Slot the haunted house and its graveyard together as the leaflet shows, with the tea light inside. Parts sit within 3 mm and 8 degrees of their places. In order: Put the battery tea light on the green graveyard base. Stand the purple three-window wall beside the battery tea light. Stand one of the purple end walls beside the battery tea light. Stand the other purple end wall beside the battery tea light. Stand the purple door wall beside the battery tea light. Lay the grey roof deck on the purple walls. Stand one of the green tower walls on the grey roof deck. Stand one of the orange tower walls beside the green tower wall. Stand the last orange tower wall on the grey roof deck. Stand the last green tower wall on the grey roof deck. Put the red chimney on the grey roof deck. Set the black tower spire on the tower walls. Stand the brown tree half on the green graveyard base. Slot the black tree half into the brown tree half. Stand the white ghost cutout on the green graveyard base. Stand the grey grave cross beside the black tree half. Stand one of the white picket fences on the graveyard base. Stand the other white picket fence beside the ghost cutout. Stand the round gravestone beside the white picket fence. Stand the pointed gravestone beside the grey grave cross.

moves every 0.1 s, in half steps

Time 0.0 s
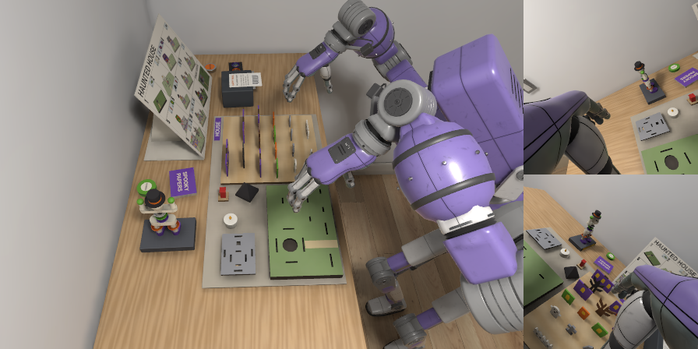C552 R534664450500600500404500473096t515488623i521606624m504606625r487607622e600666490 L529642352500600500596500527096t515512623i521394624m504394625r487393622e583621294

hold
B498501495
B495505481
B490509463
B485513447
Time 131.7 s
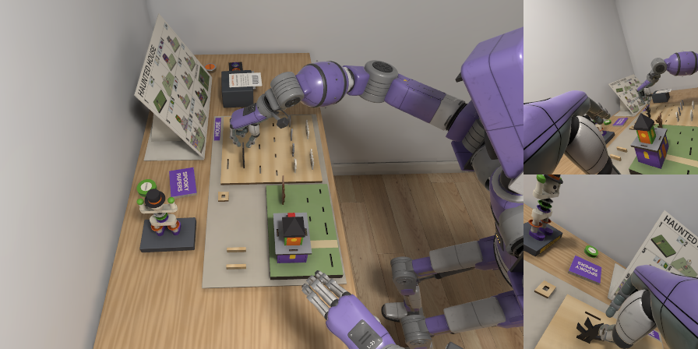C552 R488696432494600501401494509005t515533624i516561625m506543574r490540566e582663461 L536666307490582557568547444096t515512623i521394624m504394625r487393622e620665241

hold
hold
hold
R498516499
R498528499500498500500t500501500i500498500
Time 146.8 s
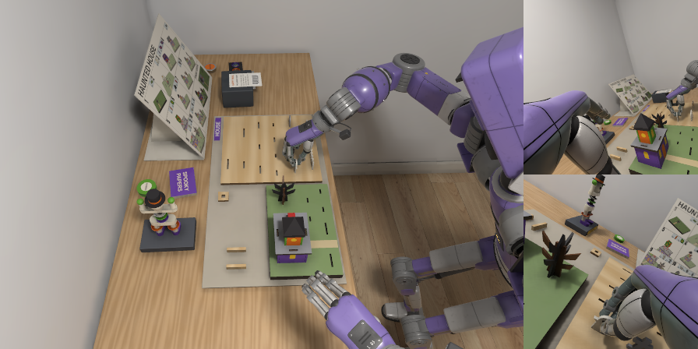C552 R527710427494599490400494497001t515537625i524554626m506554626r490540566e610672483 L536666307490582557568547444096t515512623i521394624m504394625r487393622e620665241

Rt502515494i498494497m500496497
Rt501513495r500500497
Ri498493497m499494497r500500497
Rr500500497
Rt502512496r500500497
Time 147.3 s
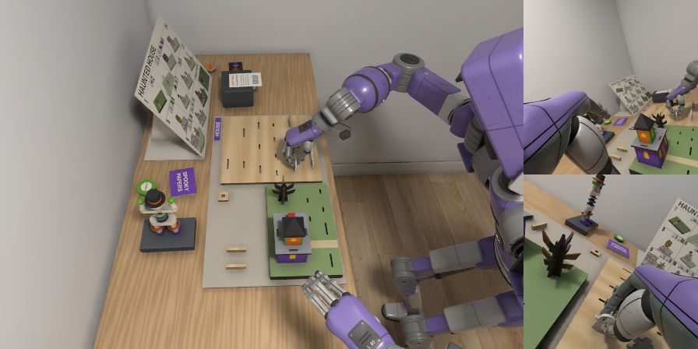C552 R527710427495599490400494497000t515540624i523554625m506555625r490540561e610672483 L536666307490582557568547444096t515512623i521394624m504394625r487393622e620665241

hold
R500496500r500501497
R501478498
R501458494
R505440473r500501498
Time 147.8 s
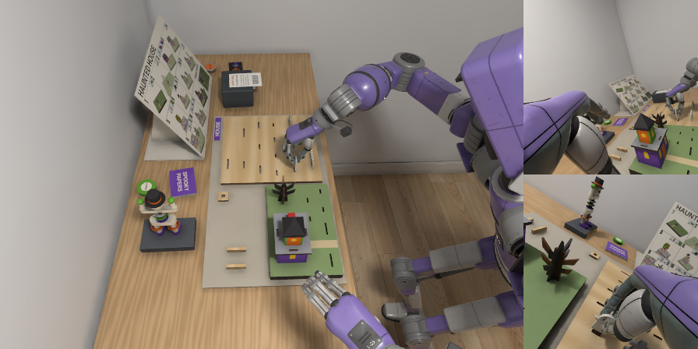C552 R527705427494599489400494498000t515540624i523554625m506555625r490541557e609671483 L536666307490582557568547444096t515512623i521394624m504394625r487393622e620665241

R508434450
R512446425e449478472
R515462409e440478463
R517478405e439486457
R517488401e437492452
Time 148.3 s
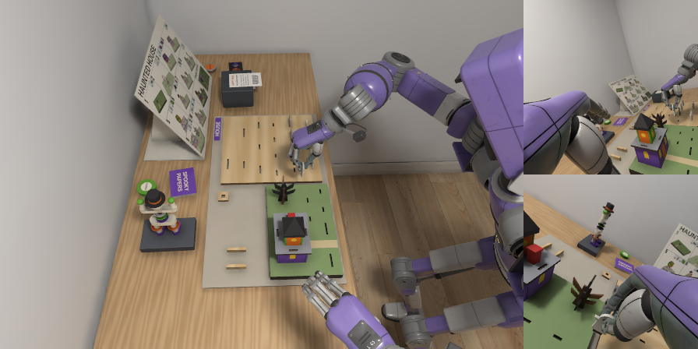C552 R530693410494599490400494498000t515540624i523554625m506555625r490542556e597666476 L536666307490582557568547444096t515512623i521394624m504394625r487393622e620666241

R516502398e436494445
R516516403e440500442
R515532413e448508444
R511542434
R508542459
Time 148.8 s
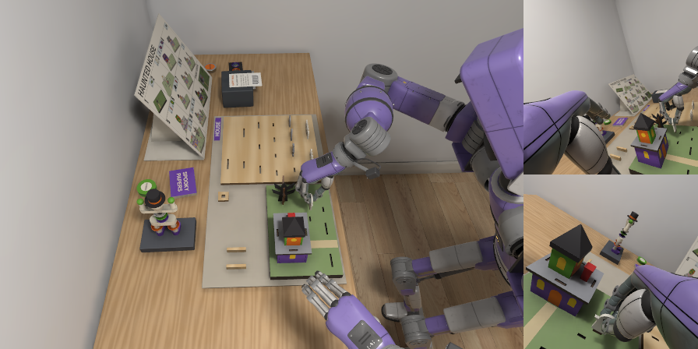C552 R534698384495599490400494498000t515540624i523554625m506555625r490542556e582667462 L536666307490582557568547444096t515512623i521394624m504394625r487393622e620666241

R506536480
R503522495
hold
R500500500
hold
hold
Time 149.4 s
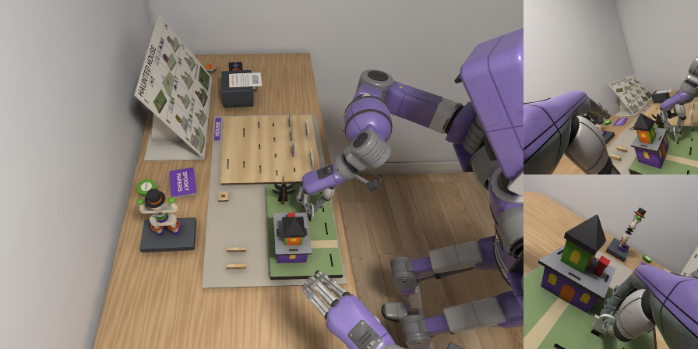C552 R535703382495599490400494497000t515540624i523554625m506555625r490542556e581670460 L536666307490582557568547444096t515512623i521394624m504394625r487393622e620666241

R498504499502504501500
R498506499502506501500t501511496r500501500
R499508497
R500508500
hold
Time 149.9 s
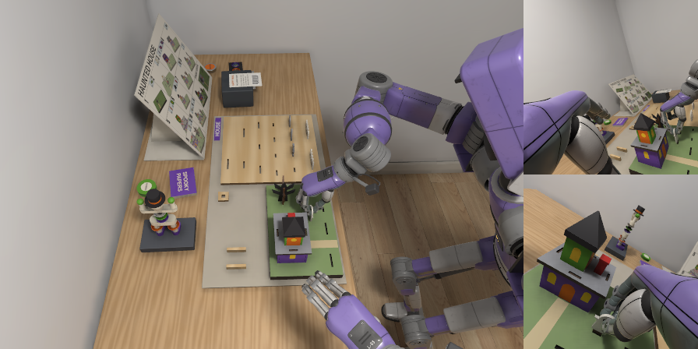C552 R534705381494599491400494500000t514540624i523554625m506555625r490543556e581670459 L536666307490582557568547444096t515512623i521394624m504394625r487393622e620666241

R500506500
R500506500
R500506500
R500508500
R500510500
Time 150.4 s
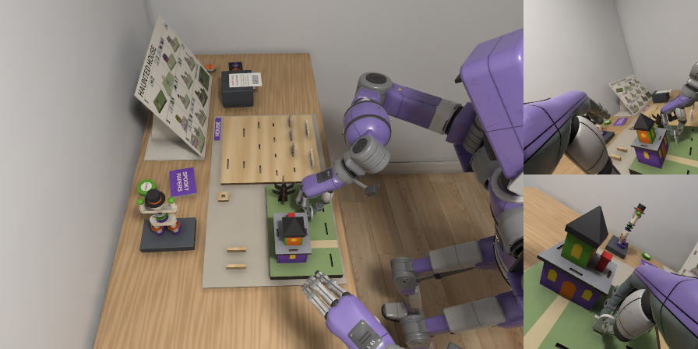C552 R534706382494599491400494500000t514540624i523554625m506555625r490543556e581671459 L536666307490582557568547444096t515512623i521394624m504394625r487393622e620666241

hold
hold
R500500500i499493498
Rt500505499i500497499m500497499
Rt500499500i500501500m500501500
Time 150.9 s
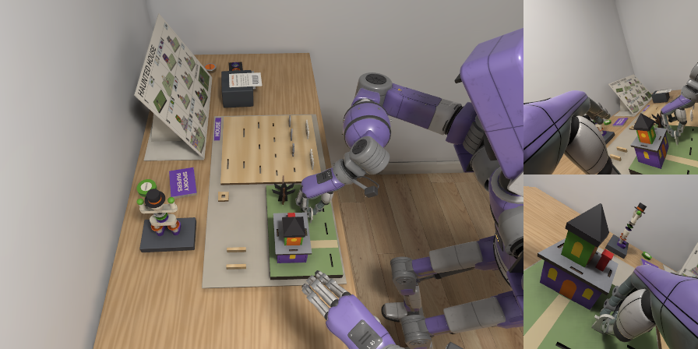C552 R534707382494599490400494500000t514539624i524554625m506555625r490543556e581672459 L536666307490582557568547444096t515512623i521394624m504394625r487393622e620666241

hold
Rt500499500i499502500m500502500
Rt500498500i500502500m500502500
Rt500497500i500503500m500503500
Rt500496500i500504500m500503500r500500501
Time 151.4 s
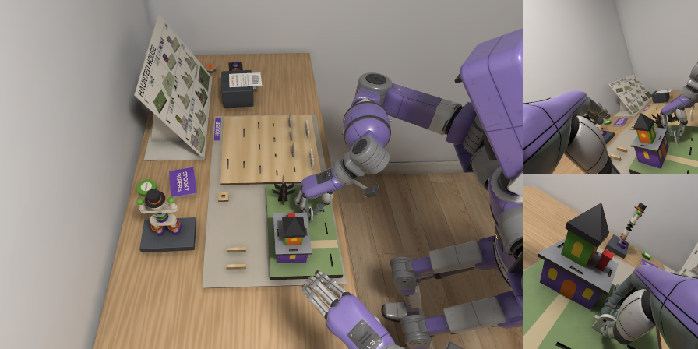C552 R534707382494599491400494500007t514536624i523558625m506558625r490543556e581672459 L536666307490582557568547444096t515512623i521394624m504394625r487393622e620666241

Rt501497500r500498505
Rt501498500i500502500m500502500r500499505
Rr500499505
R500486500t500499500i501501500r500499505
R500466500r500499505
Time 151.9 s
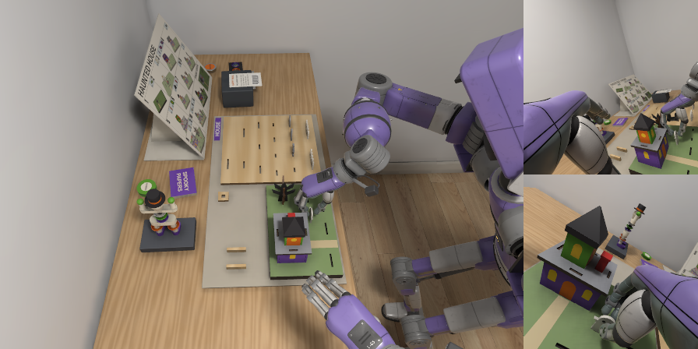C552 R534705382494599490400494500013t515533624i524561625m506561625r490541563e581671459 L536666307490582557568547444096t515512623i521394624m504394625r487393622e620666241

R498448517e506470510
R494440542t500499500e521466529
R491444570e541472551
R489466591498498499500e559488564
R487486604e569500567
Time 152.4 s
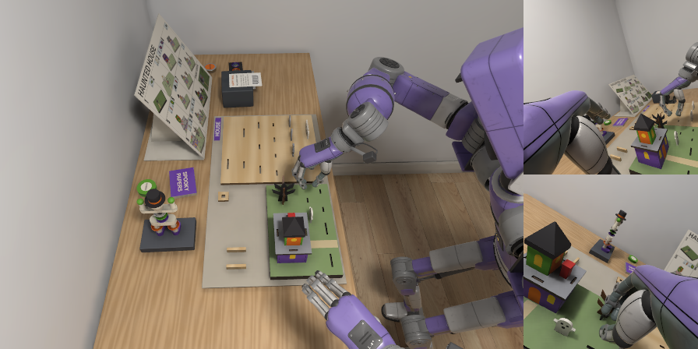C552 R532693398494599490400494499014t515532624i524561625m506561625r490541566e588665468 L536666307490582557568547444096t515512623i521394624m504394625r487393622e620666241

R485500607e570510561
R485506604e571506554
R485512604498498499500
R485516607
R486522605
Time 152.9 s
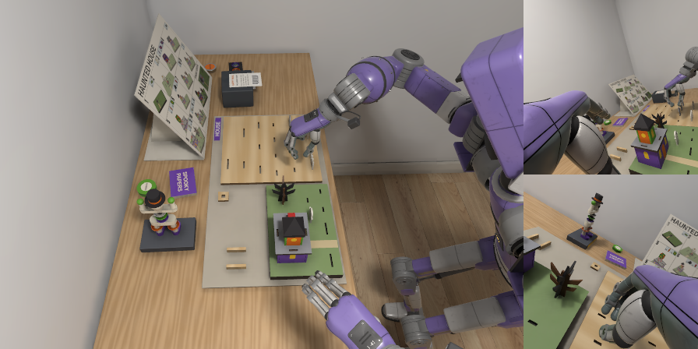C552 R528696425495599489400494498014t515532624i524561625m506561625r490541566e607667482 L536666307490582557568547444096t515512623i521394624m504394625r487393622e620665241

R487526599499500502500
R489530591
R491530570
R494530546500500500500
R497522523
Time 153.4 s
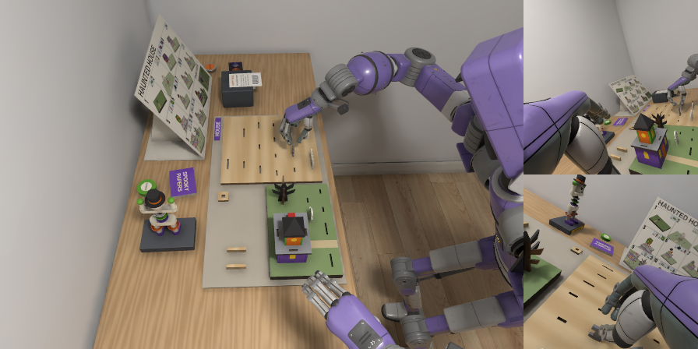C552 R526703444494599488400494498014t515532624i524561625m506561625r490541566e618669487 L536666307490582557568547444096t515512623i521394624m504394625r487393622e620665241

R499512511
R499502502
hold
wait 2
R498520499
R498538499499498502500t500503500i500497500m501498500
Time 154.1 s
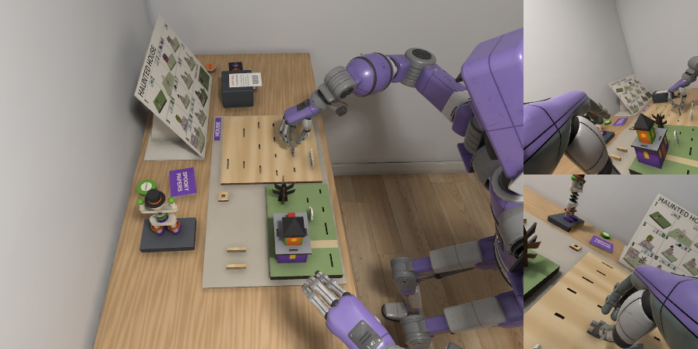C552 R526707444494599488400494498014t515532624i524561625m506561625r490541566e618670487 L536666307490582557568547444096t515512623i521394624m504394625r487393622e620665241

R498538499t500505500i500495500m501495500
R500524500i500495500
R500510500t500505500i500494500m500495500
Rt500504500i500494500m500495500
Rt500504500m500495500
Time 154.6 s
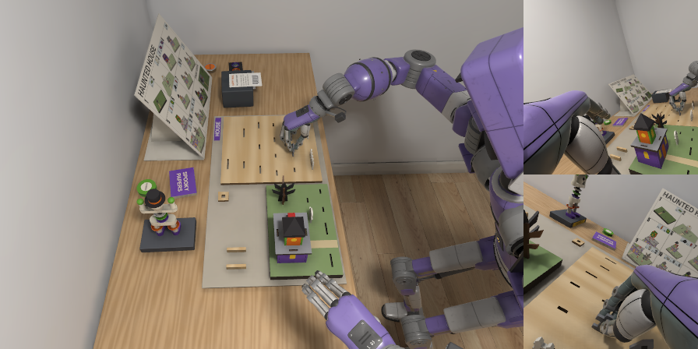C552 R526711444494599488400493497002t515537625i525554626m507554626r490541566e619671487 L536666307490582557568547444096t515512623i521394624m504394625r487393622e620665241

Rt501504499i499498499m499499499
Rt501509497i498497498m499498498r500500498
R500502500t502514494i498495497m499496496r500500497
Rm500494497
Ri499492497m500493497r500500497
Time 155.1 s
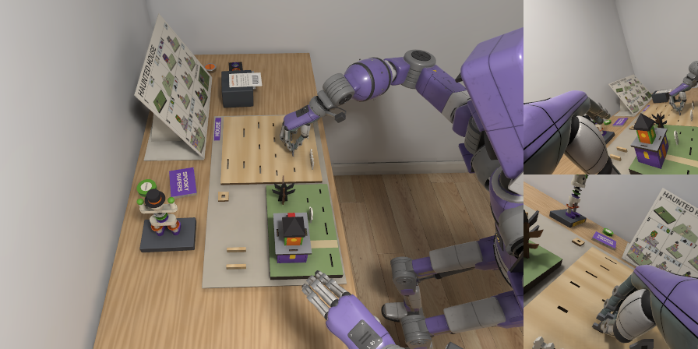C552 R526711444494599488400493497000t515540624i524554625m507554625r490541563e619671487 L536666307490582557568547444096t515512623i521394624m504394625r487393622e620665241

Rt501512496r500500497
hold
Ri498494498r500500497
R500496500
R502478496
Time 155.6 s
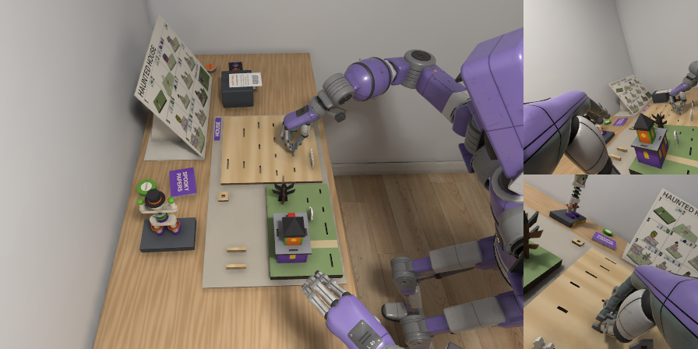C552 R526710444494599488400493497000t515539624i524553625m507554625r490541559e619671487 L536666307490582557568547444096t515512623i521394624m504394625r487393622e620665241

R503460486r500501498
R508456454e482486495
R512462423
R516470403r500501499
R515482396
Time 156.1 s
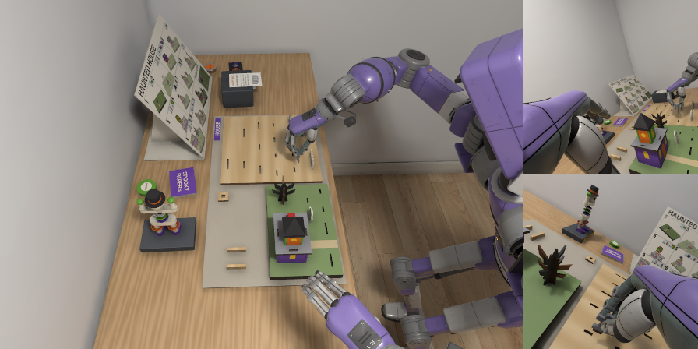C552 R529701427493599488400493497000t515539624i524553625m507554625r490542556e613669485 L536666307490582557568547444096t515512623i521394624m504394625r487393622e620666241

R516492394498502499500
R518498395e436496463
R518504399
R514512411
R511520434
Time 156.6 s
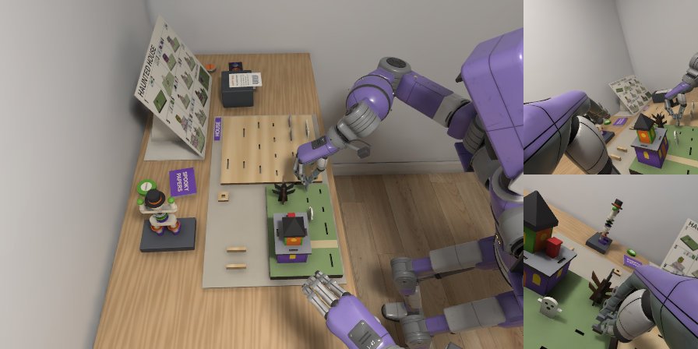C552 R533702401494599487400493498000t515539624i524553625m507554625r490543556e597670476 L536666307490582557568547444096t515512623i521394624m504394625r487393622e620665241

R509522457
R504516479
hold
hold
hold
R502502501502502501500
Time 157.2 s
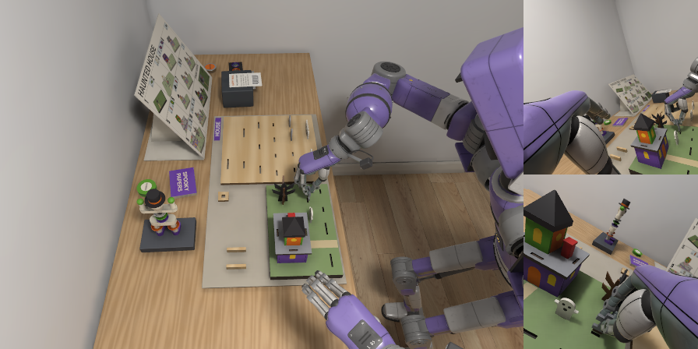C552 R534704398494599487400493498000t515539624i524553625m507554625r490543556e593671472 L536666307490582557568547444096t515512623i521394624m504394625r487393622e620665241

R502506501503506504500
R502508501503506504500
R500508500
R500508500
R500506500
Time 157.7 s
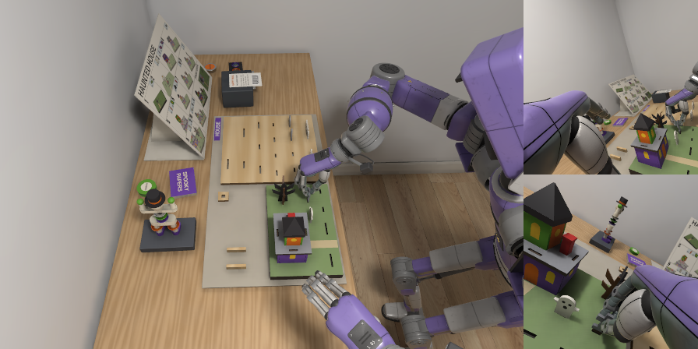C552 R534706398492599489400492501000t515539624i524553625m507554625r490543556e593672472 L536666307490582557568547444096t515512623i521394624m504394625r487393622e620665241

R500506500
R499506502
R499506502
R500508500
R500508500
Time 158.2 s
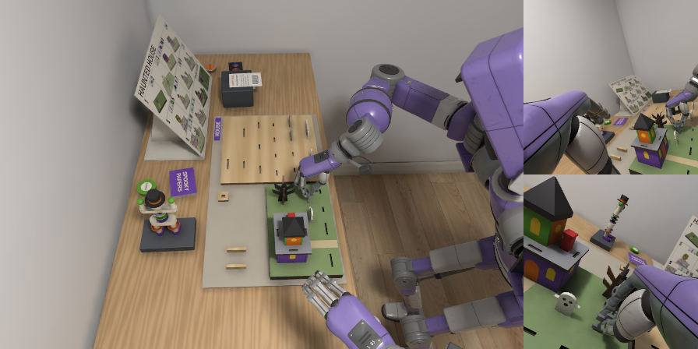C552 R534708398492599489400492501000t515539624i524553625m507554625r490543556e593673472 L536666307490582557568547444096t515512623i521394624m504394625r487393622e620665241

hold
R500502500
hold
hold
Rt501507498i499497499m499497499
Rt501500500i500499500m500499500
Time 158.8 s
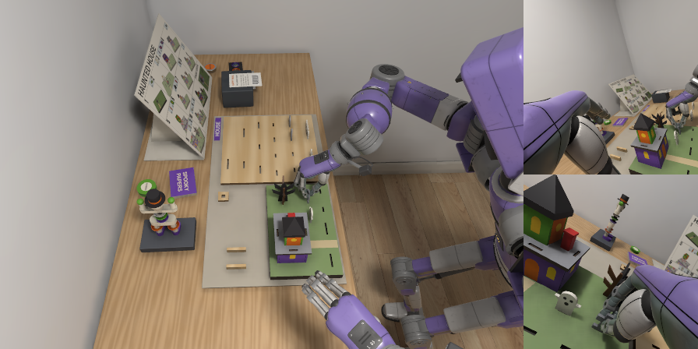C552 R534708398492599489400492501000t515539624i524553625m507554625r490543556e593673472 L536666307490582557568547444096t515512623i521394624m504394625r487393622e620665241

Rt500499500i500501500m500501500
Rt500499500i500502500m500502500
Rt500498500i500503500m500503500
Rt500498500i500503500m500503500
Rt500496500i500506500m500505500r500499504
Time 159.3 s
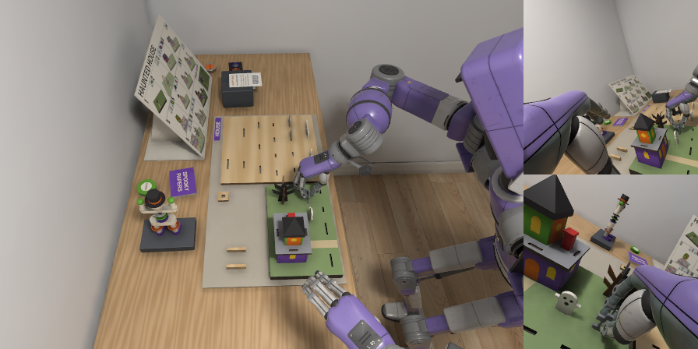C552 R534708398492599489400492501005t515536624i524556626m507557625r490543556e593673472 L536666307490582557568547444096t515512623i521394624m504394625r487393622e620666241

Rr500499505
Ri500503500r500499505
Rr500499505
R500490500r500499505
R500472500
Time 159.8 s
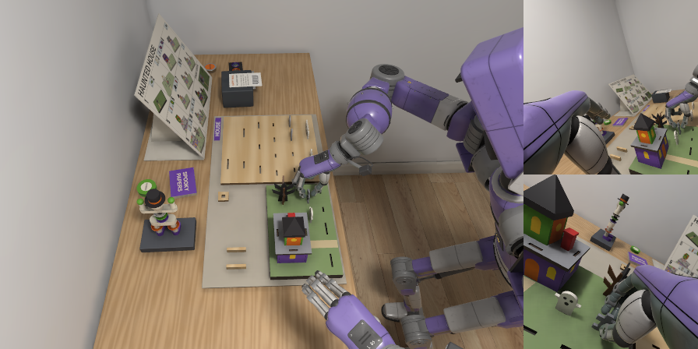C552 R534708398492599489400492501013t515533624i524561626m507561625r490541563e593673472 L536666307490582557568547444096t515512623i521394624m504394625r487393622e620666241

R503456513
R506450537503500499500
R512462565505500498500t500499500e544472536
R516482582508498497500
R518502592508498497500
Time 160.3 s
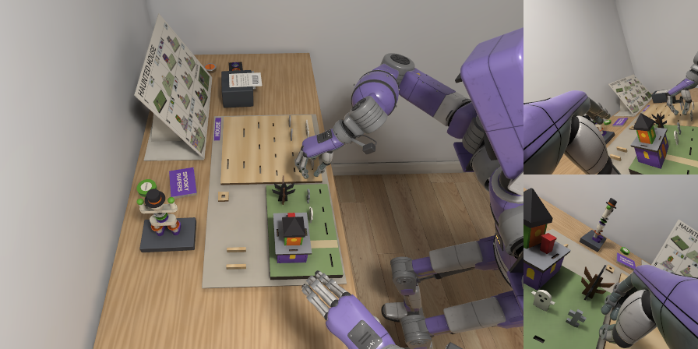C552 R536698410492599492400492500014t515532624i524561626m507561625r490540566e601668479 L536666307490582557568547444096t515512623i521394624m504394625r487393622e620666241

R518514592508498497500
R515522589508498497500
R513524576507498499500
R511528562
R508530538504500500500
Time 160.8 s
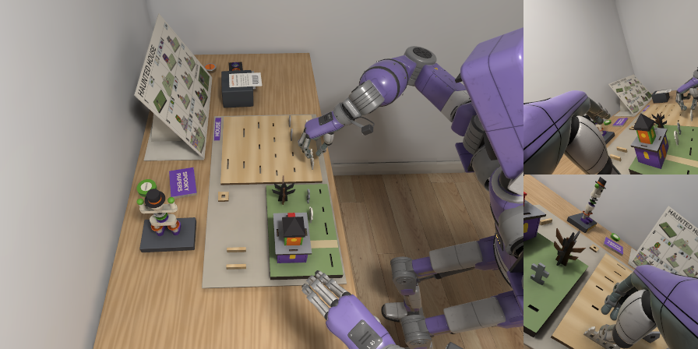C552 R540704431494600498400494498014t515532624i524561626m507561625r490540566e619668487 L536666307490582557568547444096t515512623i521394624m504394625r487393622e620666241

R503524520
R501512507
hold
hold
R500516500
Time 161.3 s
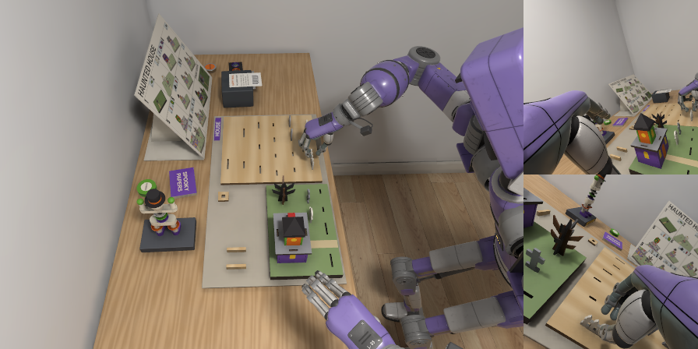C552 R540707434494600500400494498014t515532624i524561626m507561625r490540566e621669488 L536666307490582557568547444096t515512623i521394624m504394625r487393622e620666241

R498532499t500503500i500496500m500497500
R498532499t500505500i500494500m500495500
R500520500t500505500i499494500m500495500
R500510500t500505500i499494500m499494500
Rt500505500i500495500m499494500
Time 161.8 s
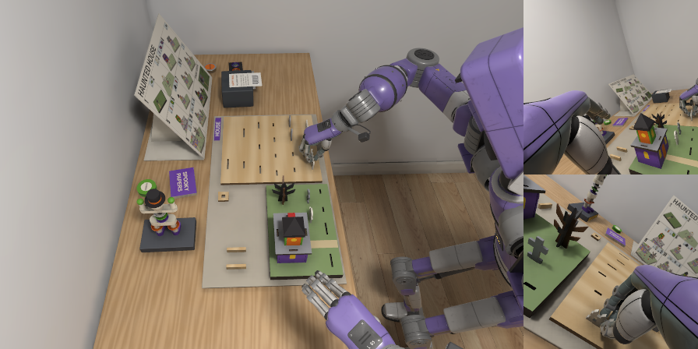C552 R540713434494600500400494498003t515537624i524555626m507555626r490540566e622671488 L536666307490582557568547444096t515512623i521394624m504394625r487393622e620666241

Rt500501500m500497500
Rt501505498i499497498m500499498
Rt501511496i498495497m500497497r500500497
Rt502514495i498494497m499495497
Rr500500497
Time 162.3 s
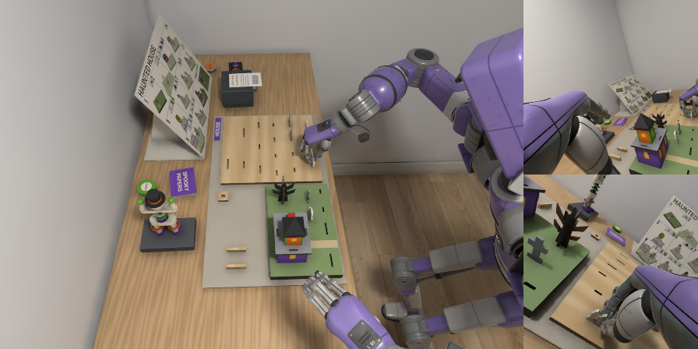C552 R540713434494600500400494498000t515539624i524553625m506554625r490541564e622671488 L536666307490582557568547444096t515512623i521394624m504394625r487393622e620666241

Rr500500497
Ri498493497
Rr500500497
hold
R501496498t501512496r500501497
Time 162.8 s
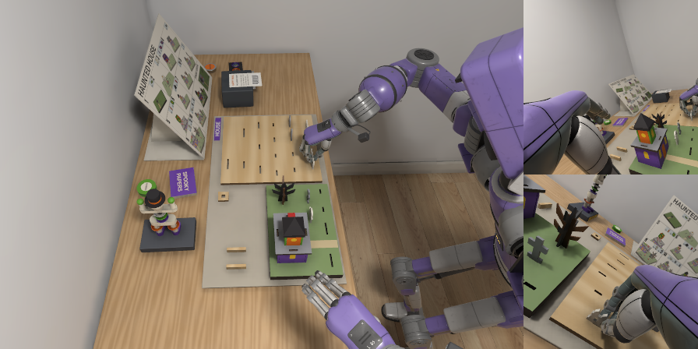C552 R540713434494600500400494498000t515539624i523553625m506554625r490541560e622671488 L536666307490582557568547444096t515512623i521394624m504394625r487393622e620666241

R501480494
R502464483
R502460452r500501498e460488486
R504466417e431490473
R506476397
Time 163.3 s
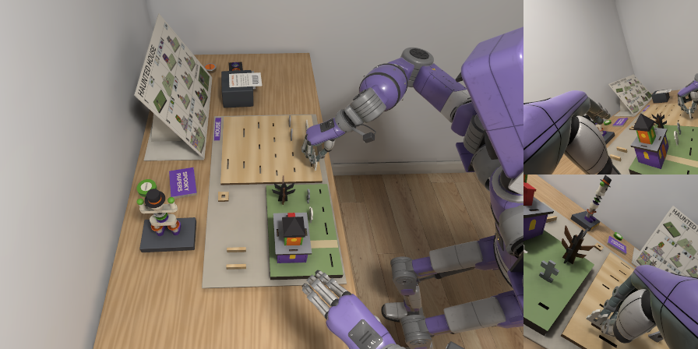C552 R541705424494600500400494498000t514539624i523553625m506554625r490542556e614669485 L536666307490582557568547444096t515512623i521394624m504394625r487393622e620665241

R507484391
R506486388
R507492391e405496431
R507494391e410492422
R506496388500498500500e413492410
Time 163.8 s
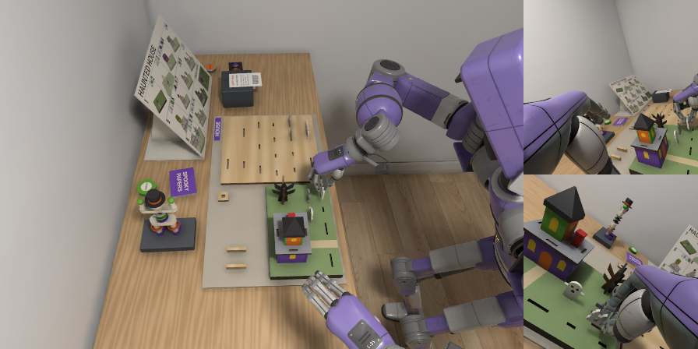C552 R542702396494600500400494499000t514539624i523553625m506554625r490542556e589668469 L536666307490582557568547444096t515512623i521394624m504394625r487393622e620666241

R507498386e420494403
R507500391e430494399
R507502391
R507506394
R507508398
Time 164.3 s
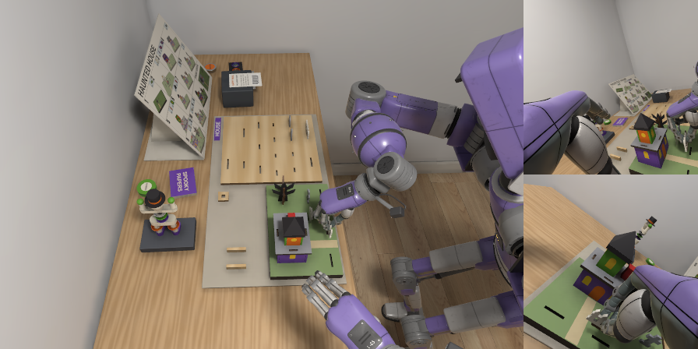C552 R544703366494600500400494498000t514539624i523553625m506554625r490542556e571668442 L536666307490582557568547444096t515512623i521394624m504394625r487393622e620666241

R506512409e471500411
R504516430e483500433
R503518454e491494457
R502512479e497494480
Re499496497
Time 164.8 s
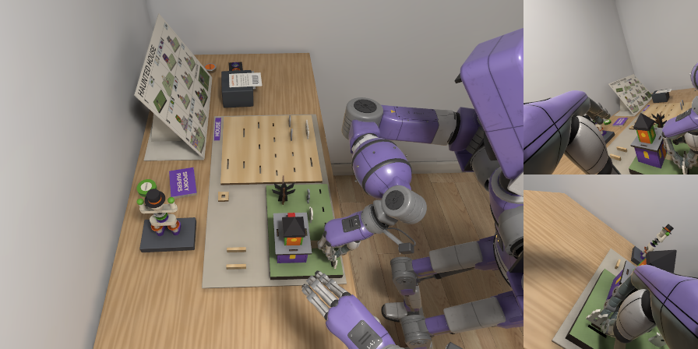C552 R545706350494600500400494498000t514539624i523553625m506554625r490542556e566667426 L536666307490582557568547444096t515512623i521394624m504394625r487393622e620666241

R500500500
hold
hold
R500504500503504499500e499492488
R498510499508508497500e498486479
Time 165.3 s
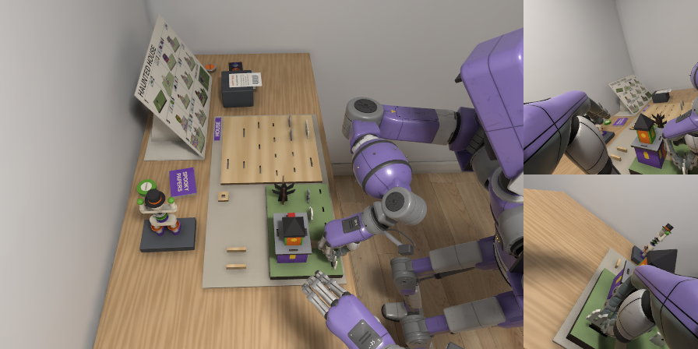C552 R545707350494600501400494500000t514539624i523553625m506554625r490542556e566666426 L536666307490582557568547444096t515512623i521394624m504394625r487393622e620666241

R498510499e498484481
R498508499e500482496
R500506500
R500504500
R500506500
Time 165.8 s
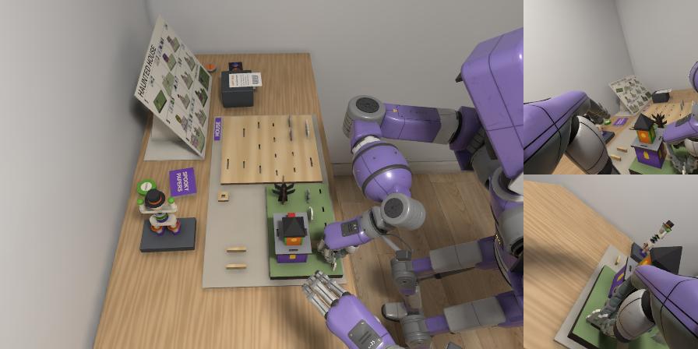C552 R545709350495600504400495501000t514539624i523553625m506554625r490542556e566664424 L536666307490582557568547444096t515512623i521394624m504394625r487393622e620665241

R500506500
R500508500
R500510500
hold
hold
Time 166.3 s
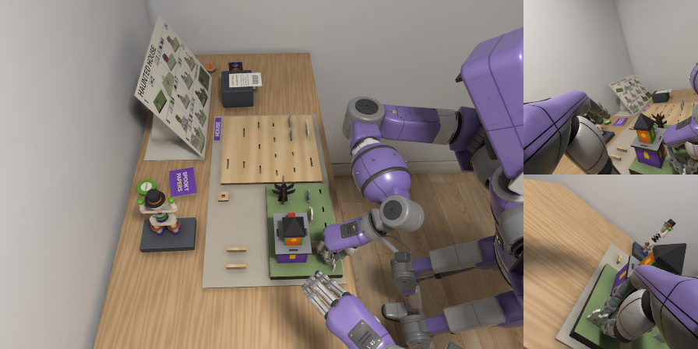C552 R545711350495600503400495501000t514539624i523553625m506554625r490542556e566665424 L536666307490582557568547444096t515512623i521394624m504394625r487393622e620665241

hold
Rt501507498i499496499m500496499
Rt500501500i500499500m500499500
Rt500499500i500501500m500501500
R500502500t500499500i500502500m500502500
Rt500498500m500502500
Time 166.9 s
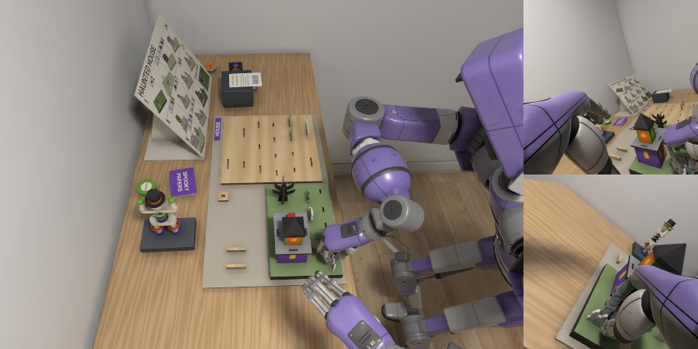C552 R545711350495600504400495501003t514537624i523554626m506555626r490542556e566665424 L536666307490582557568547444096t515512623i521394624m504394625r487393622e620665241

Rt500498500i500503500m500503500
Rt500496500i500505500m500505500r500499503
Rt501497500i500505500r500499505
Rr500498506
Rr500499506
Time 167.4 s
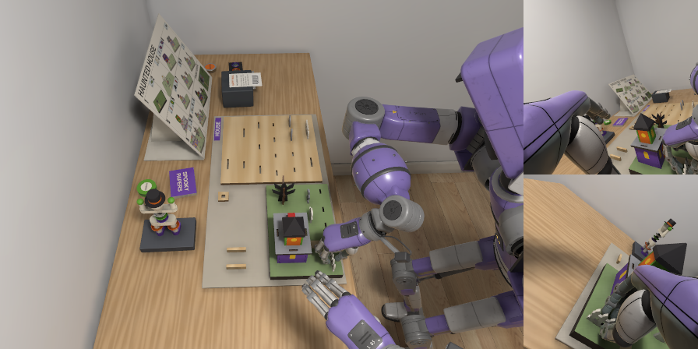C552 R545711350495600504400495501012t515533624i523560626m506561626r490541561e566665424 L536666307490582557568547444096t515512623i521394624m504394625r487393622e620665241

R500492500r500499505
R500472500e501476498
R499456515t500499500i500501500e504460513
R497454550e512462551
R496466586
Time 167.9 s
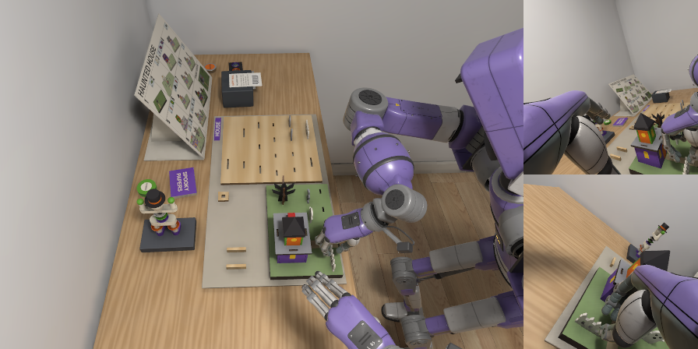C552 R545704354495600504400495501014t515532624i523561626m506561626r490540566e567659428 L536666307490582557568547444096t515512623i521394624m504394625r487393622e620666241

R494480603
R495490610
R495494610e552500610
R494496612498500499500
R495496610
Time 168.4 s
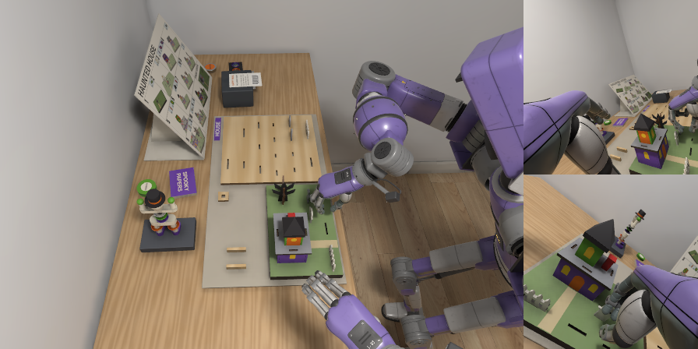C552 R544700382495600503400495501014t515532624i523561626m506561626r490540566e579659456 L536666307490582557568547444096t515512623i521394624m504394625r487393622e620665241

R496500613
R495500610500498500500
R495502610e592506579
R495502610
R495502610
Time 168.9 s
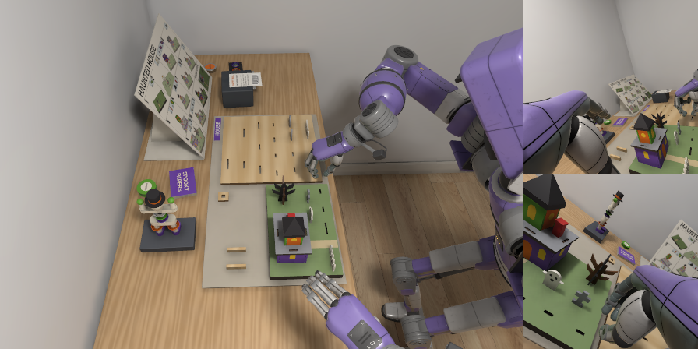C552 R542700412495600502400495500014t515532624i523561626m506561626r490540566e602662479 L536666307490582557568547444096t515512623i521394624m504394625r487393622e620666241

R494504612500500500500
R494504607497498501500
R496506608
R495508610
R495510610
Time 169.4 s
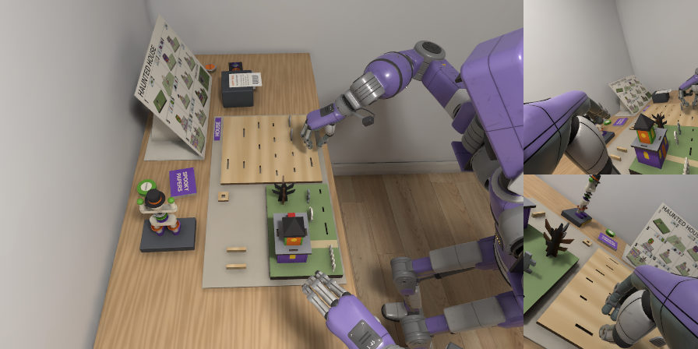C552 R541702440494600501400494499014t515532624i523561626m506561626r490540566e626665489 L536666307490582557568547444096t515512623i521394624m504394625r487393622e620666241

R494512607500500500500
R495514601
R496516586
R498518564500500500500
R499516538
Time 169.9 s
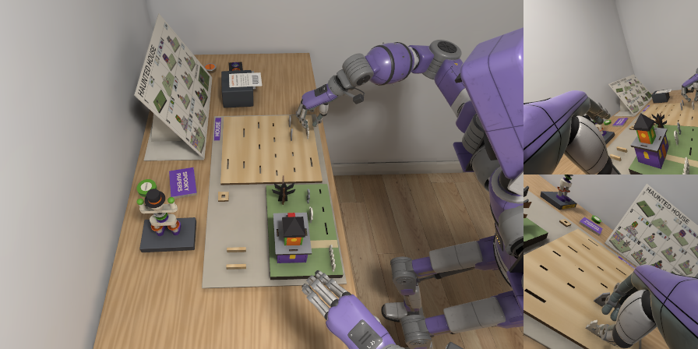C552 R540705464495600500400495499014t515532624i523561626m506561626r490540566e637666491 L536666307490582557568547444096t515512623i521394624m504394625r487393622e620666241

R498510517
hold
R500500500
hold
R500506500
R496522498499498502500
